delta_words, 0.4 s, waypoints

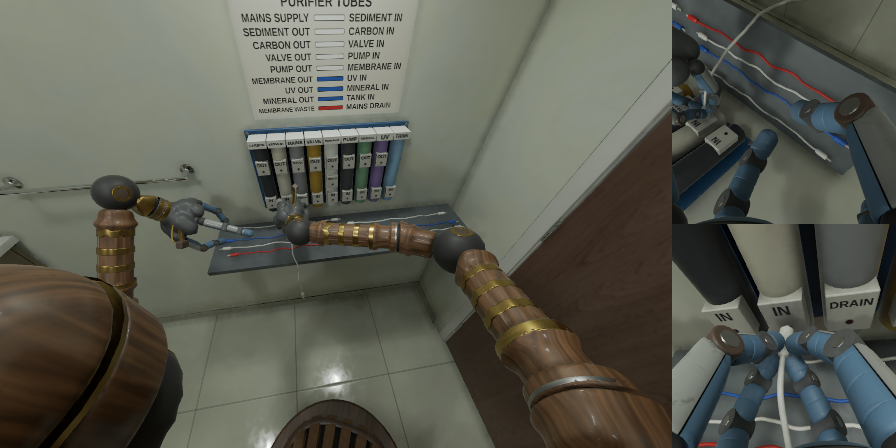R -196 591 698, -32 41 85, 58 80 -16, 7, tips 0 -13 178, 13 3 178, -4 14 178, -14 -1 179. L -373 540 510, 46 83 33, -19 45 -87, 25, tips 0 22 179, 146 0 158, 0 -22 179, -146 0 158. Base. Head 15 44. Camera 1586, 0 70 72, 100 0 0

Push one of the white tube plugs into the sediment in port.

R left 2 up 1 away 22 tipaway 0 close 7t500519488i472497481m504471481r529501480 L right 0 open 1t500500500i500500500m500500500r500500500 B500500500 E499500
